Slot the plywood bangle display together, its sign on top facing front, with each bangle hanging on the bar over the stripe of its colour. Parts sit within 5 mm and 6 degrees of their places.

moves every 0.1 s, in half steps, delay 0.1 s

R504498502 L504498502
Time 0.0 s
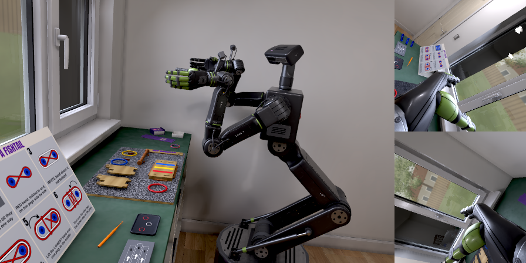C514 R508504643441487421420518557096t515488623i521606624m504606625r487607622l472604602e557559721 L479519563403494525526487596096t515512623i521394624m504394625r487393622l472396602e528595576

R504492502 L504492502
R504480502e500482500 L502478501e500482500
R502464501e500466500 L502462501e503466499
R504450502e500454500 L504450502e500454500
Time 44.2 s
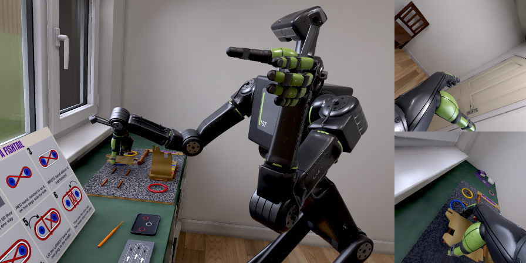C514 R427610549491600499501501600078t515501626i523594626m506595626r490542556l478542551e503585543 L519499362408494460461487591096t515512623i521394624m504394625r487393622l472396602e550576402

hold
hold
R484486500492496503500t500533498r500501499
R466472502481492508500
R451456505472486515500
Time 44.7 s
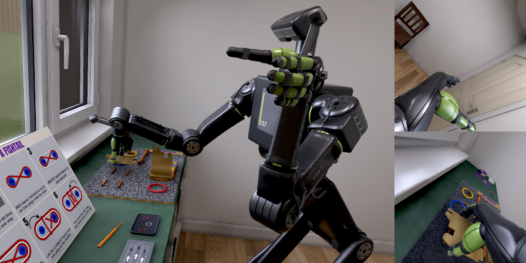C514 R425608549489599495499505600078t515501626i523594626m506595626r490543556l478542551e502583544 L519499362408494460461487591096t515512623i521394624m504394625r487393622l472396602e550576402

R445450506464482520500
R454450511463482524500
R474456515465482524500
R498462520467482524500
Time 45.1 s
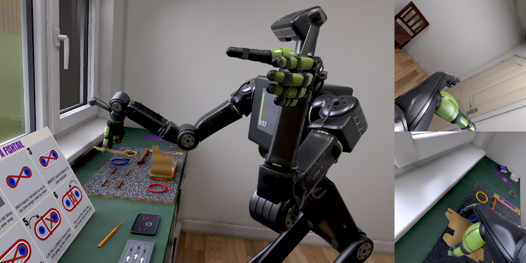C514 R414598550477592468484529594078t514501626i523594626m506595626r490543556l478542551e500580548 L519499362408494460461487591096t515512623i521394624m504394625r487393622l472396602e550576402

R519468524471482527500
R545474531472480531500e554554536
R566480536476478532500
R584486538480474532500
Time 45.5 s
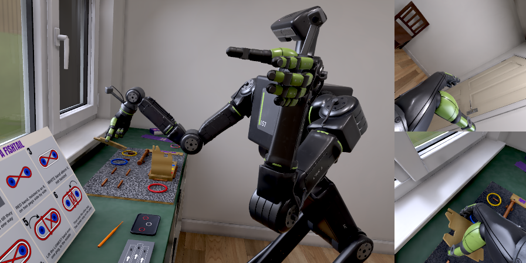C514 R420592555466576445463543582078t514501626i523594626m506595626r490543556l478542551e511591555 L519499362408494460461487591096t515512623i521394624m504394625r487393622l472396602e550576402

R595490535482472532500
R599494535486472531500
R597496531489472529500
R594500527491470529500e592534520
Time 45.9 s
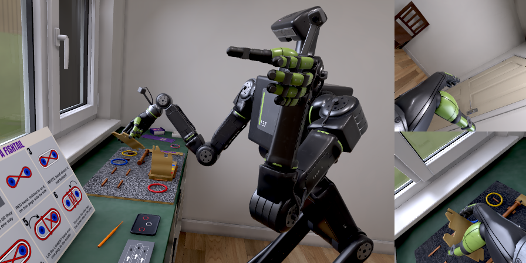C514 R437590562462562431441541569078t514501626i523594626m506595626r490543556l478542551e526600559 L519499362408494460461487591096t515512623i521394624m504394625r487393622l472396602e550576402

R590502524493468529500e600526539
R584502520495464530500e594516539
R579502515497460530500e577508527
R569502510497460530500e571502532
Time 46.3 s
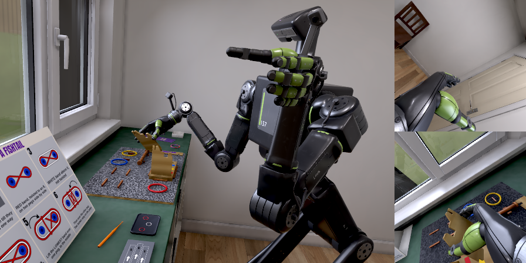C514 R457590567467550420418528551078t514501626i523594626m506595626r490543556l478542551e546606565 L519499362408494460461487591096t515512623i521394624m504394625r487393622l472396602e550576402

R560502507497462526500e558496535
R550500504499462524500
R542504503499462524500
R533516508500468520500
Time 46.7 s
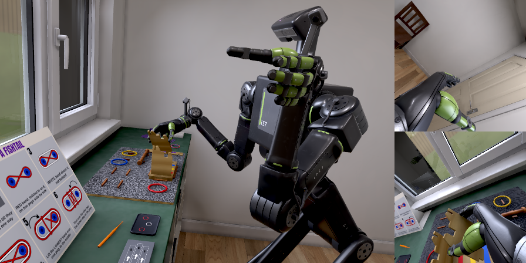C514 R472591568484544412403507521078t514501626i523594626m506595626r490543556l478542551e560606572 L519499362408494460461487591096t515512623i521394624m504394625r487393622l472396602e550576402

R524530515500476514500t503533498
R514536520501486506500
R506536521
R503522512
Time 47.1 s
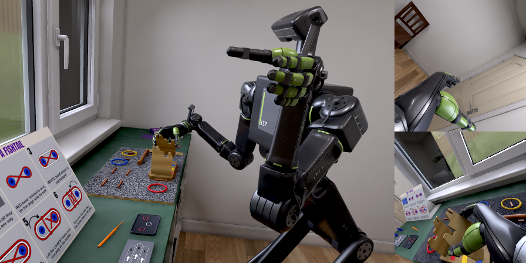C514 R476597572494543410400498506078t515501626i523594626m506595626r490543556l478542551e561605574 L519499362408494460461487591096t515512623i521394624m504394625r487393622l472396602e550576402

R502508504
hold
hold
hold
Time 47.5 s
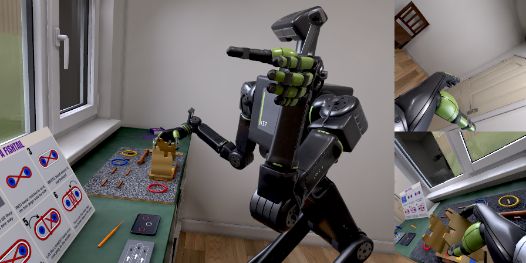C514 R476600573494543410400499506078t515501626i523594626m506595626r490543556l478542551e561605574 L519499362408494460461487591096t515512623i521394624m504394625r487393622l472396602e550576402

hold
R500498498
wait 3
R502504504498500502500
R503512508498500504500t501533498
R501512508
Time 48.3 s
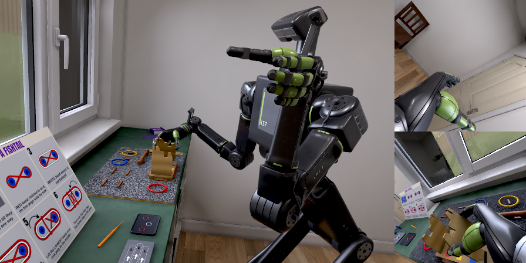C514 R476601573493542410400498506078t515501626i523594626m506595626r490543556l478542551e561605574 L519499362408494460461487591096t515512623i521394624m504394625r487393622l472396602e550576402

R502508504
R502504500
R500504498498500500500
R500502500494500501500
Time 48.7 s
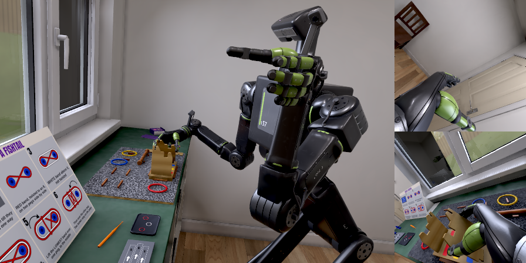C514 R477603574493542410400497506078t515501626i523594626m506595626r490543556l478542551e561605573 L519499362408494460461487591096t515512623i521394624m504394625r487393622l472396602e550576402

R502500502488500501500
R503498510480500502500
R502496516472500501500
R500496520468500500500
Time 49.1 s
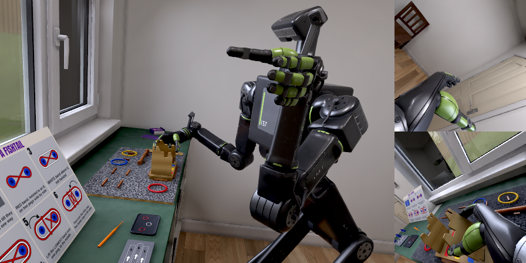C514 R477603576493531405400497507078t515501626i523594626m506594626r490543556l478542551e560605573 L519499362408494460461487591096t515512623i521394624m504394625r487393622l472396602e550576402

R502498522468500502500
R500500522472500503500
R498500518476500501500
R498500514480500500500
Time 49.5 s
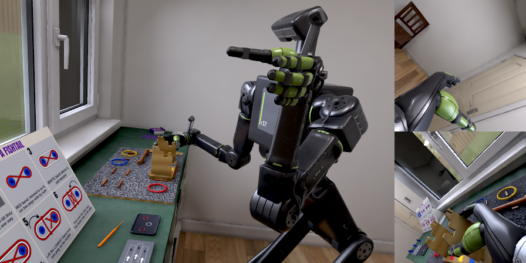C514 R477602580493509401400497507078t515501626i523594626m506594626r490543556l478542551e556605574 L519499362408494460461487591096t515512623i521394624m504394625r487393622l472396602e550576402

R501502510486500500500
R505502507490500501500t500533498i500484501
R507500507490500501500
R504500504492500501500
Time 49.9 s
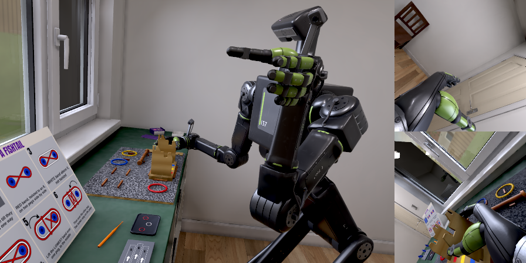C514 R477602582493499400400498507078t515501626i523594626m506594626r490543556l478542551e555605574 L519499362408494460461487591096t515512623i521394624m504394625r487393622l472396602e550576402

R500500504494500501500
R500500502496500500500
hold
R500498500
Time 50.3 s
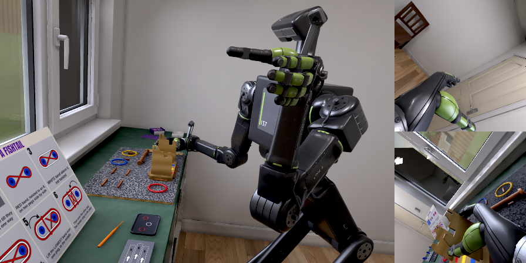C514 R477602583493493400400498507078t514501626i524594626m506594626r490543556l478542551e554605574 L519499362408494460461487591096t515512623i521394624m504394625r487393622l472396602e550576402

hold
hold
R500504500496500500500
R500508504492498499500
R502510504492498499500
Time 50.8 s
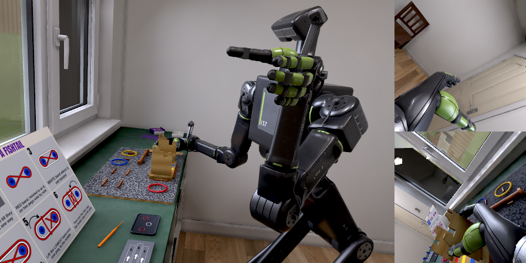C514 R477603584493492401400499507078t514501626i524594626m506594626r490543556l478542551e554605574 L519499362408494460461487591096t515512623i521394624m504394625r487393622l472396602e550576402

R502508504494500497500
Rt503532499
R500500500
hold
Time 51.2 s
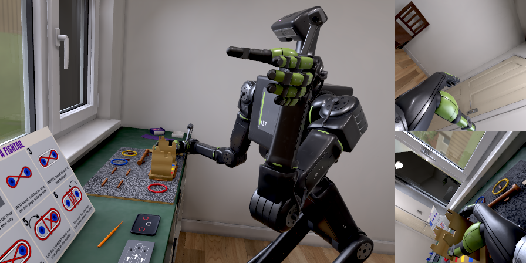C514 R477604585493488401400501507078t514501626i524594626m506594626r490543556l478542551e553604575 L519499362408494460461487591096t515512623i521394624m504394625r487393622l472396602e550576402

hold
Rt501524500i499488501m500487500
Rt500508501i500496501m500496500
Rt500499500i500501500m500501500
Rt500497500i500502500m500503500
Rt500497500m500504500
hold
Ri500502500
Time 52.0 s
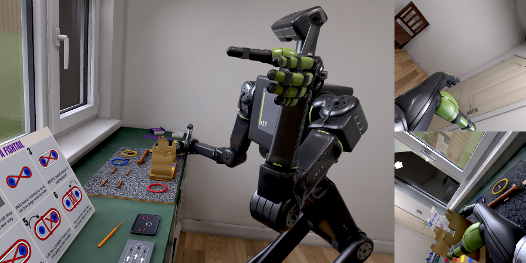C514 R477605585493488401400501507086t515497625i524597626m506598626r490543556l478542551e553604575 L519499362408494460461487591096t515512623i521394624m504394625r487393622l472396602e550576402

Rt500498500i500503500m500504500r500499502l500499501
R502496502t500496499i500504499r500498506l501498505
R503490512t500496499i500503499r500499504l500498504
R503480527m500501499r500499506l501498506
R504470537t500498500i500504499r500499505
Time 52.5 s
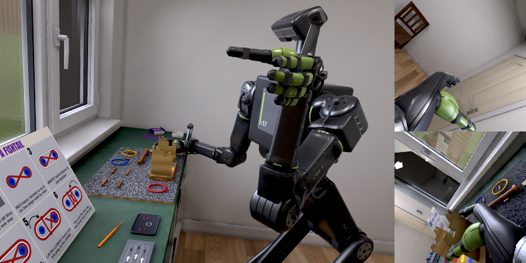C514 R477603586493488401400501507093t515493624i524598627m506603626r490541560l478540555e553603577 L519499362408494460461487591096t515512623i521394624m504394625r487393622l472396602e550576402

R503460543r500499505l501500504
R503450543r500500502l500500502e501482540
R503442541r500500501e505480543
R503448530t500499500e502484532
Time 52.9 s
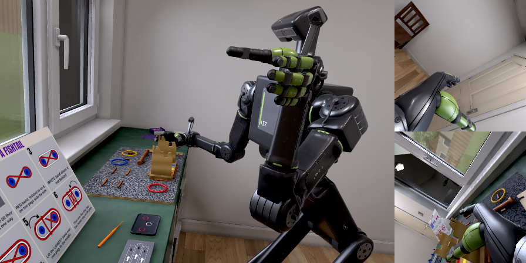C514 R477595596493488401400501507096t515492624i524602626m506603625r490540566l479539559e553600585 L519499363408494460461487591096t515512623i521394624m504394625r487393622l472396602e550576402

R502460518e500490518
R501476506
hold
hold
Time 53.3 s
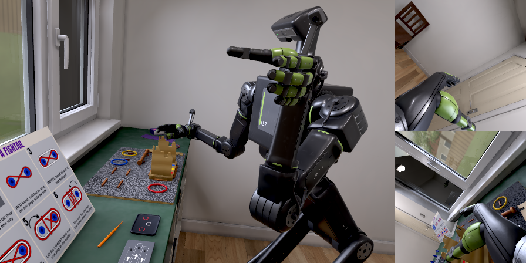C514 R478588599493488401400501507096t515491624i524602625m506603625r490540566l479539560e553598588 L519499363408494460461487591096t515512623i521394624m504394625r487393622l472396602e550576402

hold
Ri499501500m500499500
Rt500499500i497501500m499485499
Rt500498500i494502499m498455484
Rt500497499i493503498m499448464
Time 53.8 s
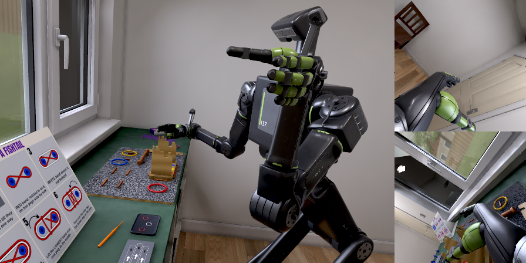C514 R478588599493488401400501507095t515491624i523602625m506599625r490540566l479539560e553598588 L519499363408494460461487591096t515512623i521394624m504394625r487393622l472396602e550576402

Rm501462454
Rm502485467
Ri499501500m501496485
Rm500499495
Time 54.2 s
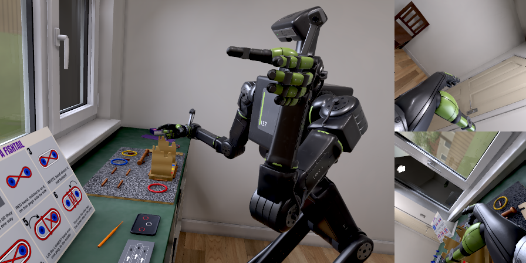C514 R478588599493488401400501507072t515488623i516605623m506544577r490540566l479539560e553598588 L519499363408494460461487591096t515512623i521394624m504394625r487393622l472396602e550576402

hold
hold
R492490485505494507500t500515502i499489502
R481480468513486513500t501516501
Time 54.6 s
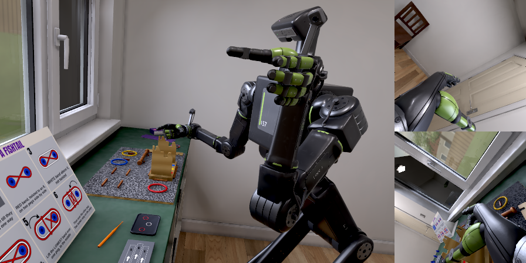C514 R478588599494488401400500506071t515488623i515605624m506544574r490540566l479539560e552598588 L519499363408494460461487591096t515512623i521394624m504394625r487393622l472396602e550576402

R469470450522476523500t500514498i500487500e470484519
R463464437527472527500t500509493i500489493e463478524
R463462433529470529500t500505493i500489488e458476519
R467464434527470531500i500496492e461472522
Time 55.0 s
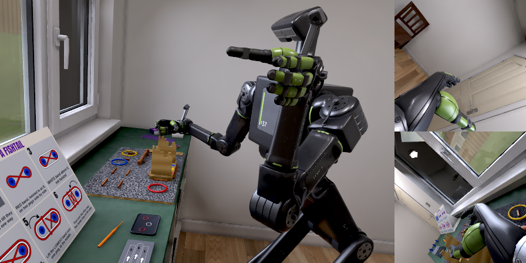C514 R471582588512505401402483487042t515508620i515586622m506544574r490540566l479539560e544594591 L519499363408494460461487591096t515512623i521394624m504394625r487393622l472396602e550576402

R471466436527472531500t500504493i500497493e458474517
R475468439527474531500t500504497i500498500e455476509
R476470441527474531500t500509497i501492499m500500498r500500498l500500498e460472516
R480474443525474531500t500501500i500499500m501500500r499500500l501500500e462470518
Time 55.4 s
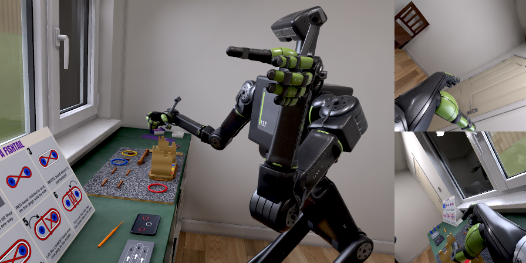C514 R465576575528530409414467462035t515512614i515581614m506544574r490540566l479539559e535588595 L519499363408494460461487591096t515512623i521394624m504394625r487393622l472396602e550576402

R484476444524472533500t500504499i501496498m500500499r500500499l500500499e460468512
R484478442524472533500t500506499i501494498m500500497r500500497l501500498e460464514
R486482446524474533500t501508499i501493498e461466510
R489488451525474531500t500496500i499504500m500500502r500500502l500500501e462472502
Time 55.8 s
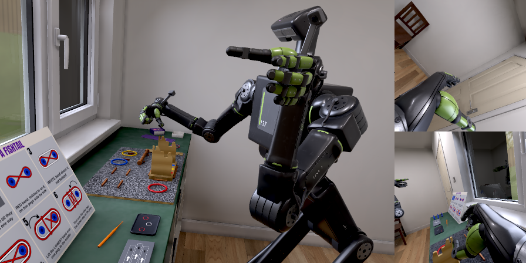C514 R462573564536551422431458441028t515517613i516576613m506544572r490540564l479539558e528582597 L519499363408494460461487591096t515512623i521394624m504394625r487393622l472396602e550576402

R491490453524472533500t500492498i499509500r500500502e463468504
R491494453522472533500i499508500r500500502e465466504
R493496455522472533500r500500501l500500501
R495500459523472531500e466472494
